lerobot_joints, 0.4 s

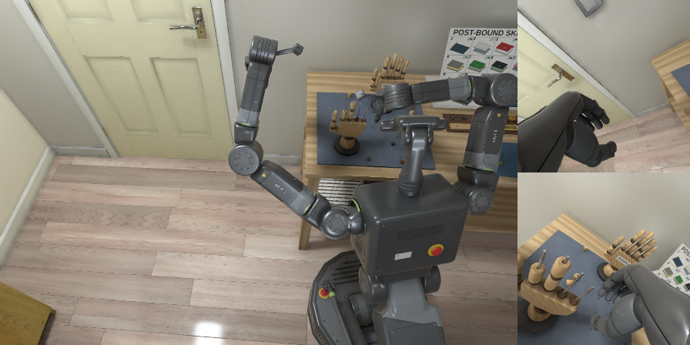R joints 159 18 -88 107 -80 104 -74, 458 -23 969, 3 0 -100, 94 -34 3, 29, tips 15 25 124, 21 69 126, 4 69 125, -13 69 122, -28 71 109. L joints 150 48 -70 70 83 -109 21, 567 353 1101, 0 0 -100, -100 0 0, 29, tips 15 -25 124, 21 -69 125, 4 -69 125, -12 -70 122, -28 -72 109. Torso joints 64. Base. Camera -347 490 1917, 56 -6 -83, -16 -99 -4
{"right_j1.pos": 158.7, "right_j2.pos": 17.8, "right_j3.pos": -88.3, "right_j4.pos": 107.1, "right_j5.pos": -80.3, "right_j6.pos": 103.7, "right_j7.pos": -74.1, "right_grip.pos": 30, "right_thumb_x.pos": 14.7, "right_thumb_y.pos": 25.1, "right_thumb_z.pos": 124.3, "right_index_x.pos": 20.9, "right_index_y.pos": 69.0, "right_index_z.pos": 125.6, "right_middle_x.pos": 4.2, "right_middle_y.pos": 68.9, "right_middle_z.pos": 125.1, "right_ring_x.pos": -12.6, "right_ring_y.pos": 69.4, "right_ring_z.pos": 121.9, "right_little_x.pos": -27.9, "right_little_y.pos": 71.4, "right_little_z.pos": 109.2, "left_j1.pos": 149.5, "left_j2.pos": 47.8, "left_j3.pos": -69.7, "left_j4.pos": 70.3, "left_j5.pos": 83.1, "left_j6.pos": -109.1, "left_j7.pos": 21.4, "left_grip.pos": 30, "left_thumb_x.pos": 14.9, "left_thumb_y.pos": -25.0, "left_thumb_z.pos": 124.5, "left_index_x.pos": 20.8, "left_index_y.pos": -69.1, "left_index_z.pos": 125.4, "left_middle_x.pos": 4.3, "left_middle_y.pos": -68.7, "left_middle_z.pos": 125.0, "left_ring_x.pos": -12.4, "left_ring_y.pos": -69.7, "left_ring_z.pos": 121.6, "left_little_x.pos": -27.7, "left_little_y.pos": -71.7, "left_little_z.pos": 109.0, "t1.pos": 63.9, "forward.pos": 0.0, "left.pos": 0.0, "turn_left.pos": 0.0}

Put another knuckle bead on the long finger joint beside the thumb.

{"right_j1.pos": 154.4, "right_j2.pos": 13.8, "right_j3.pos": -93.7, "right_j4.pos": 118.0, "right_j5.pos": -79.3, "right_j6.pos": 102.3, "right_j7.pos": -51.1, "right_grip.pos": 30, "right_thumb_x.pos": 14.7, "right_thumb_y.pos": 24.6, "right_thumb_z.pos": 124.6, "right_index_x.pos": 20.9, "right_index_y.pos": 69.6, "right_index_z.pos": 125.6, "right_middle_x.pos": 4.3, "right_middle_y.pos": 69.3, "right_middle_z.pos": 125.1, "right_ring_x.pos": -12.6, "right_ring_y.pos": 69.8, "right_ring_z.pos": 121.9, "right_little_x.pos": -27.8, "right_little_y.pos": 71.7, "right_little_z.pos": 109.2, "left_j1.pos": 149.7, "left_j2.pos": 47.8, "left_j3.pos": -69.7, "left_j4.pos": 70.3, "left_j5.pos": 83.1, "left_j6.pos": -109.3, "left_j7.pos": 21.3, "left_grip.pos": 30, "left_thumb_x.pos": 15.0, "left_thumb_y.pos": -25.0, "left_thumb_z.pos": 124.5, "left_index_x.pos": 20.8, "left_index_y.pos": -69.1, "left_index_z.pos": 125.4, "left_middle_x.pos": 4.3, "left_middle_y.pos": -68.6, "left_middle_z.pos": 125.0, "left_ring_x.pos": -12.4, "left_ring_y.pos": -69.7, "left_ring_z.pos": 121.7, "left_little_x.pos": -27.6, "left_little_y.pos": -71.5, "left_little_z.pos": 109.0, "t1.pos": 63.3, "forward.pos": 0.0, "left.pos": 0.2, "turn_left.pos": 0.0}
